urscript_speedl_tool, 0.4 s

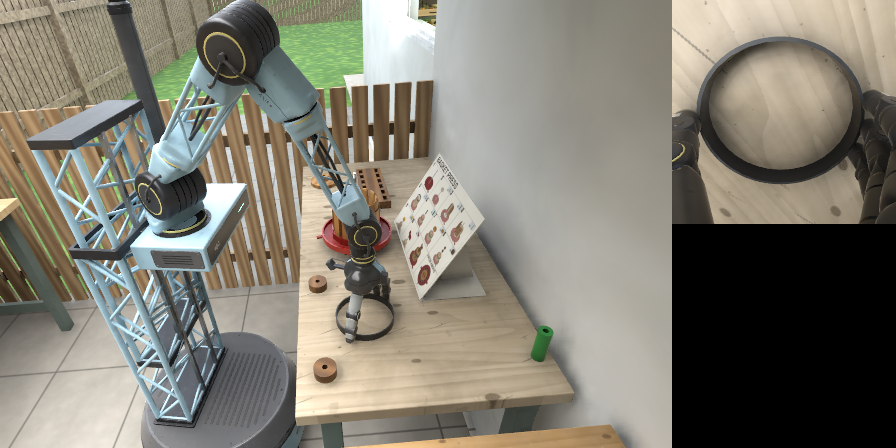R 32 802 799, 1 100 1, 45 -2 89, 152, tips 0 -94 175, 30 80 178, 0 88 180, -30 81 178. Base. Camera 829, -3 54 84, 100 6 0

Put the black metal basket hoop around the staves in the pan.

speedl(in_tool([0.001, 0.002, -0.024, 0.00, 0.00, 0.00]), a=5)
rq_move(17)
set_thumb([0.000, 0.005, 0.001])
set_index([0.000, -0.004, 0.000])
set_middle([0.000, -0.002, 0.000])
set_ring([0.000, -0.005, 0.000])
set_base([0.000, 0.000, 0.000])
